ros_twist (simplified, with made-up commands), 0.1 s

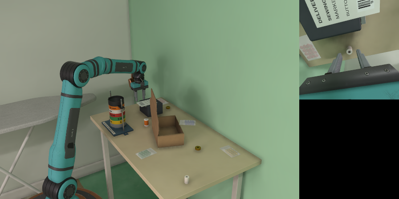R 763 256 56, 0 0 -100, -99 13 0, 45. Camera -273 -1287 870, 54 74 -41, 80 -60 -3

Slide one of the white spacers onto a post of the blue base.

twist: {linear: {x: -0.001, y: -0.001, z: -0.027}, angular: {x: 0.00, y: 0.00, z: 0.00}}
gripper: {position: 0.045}
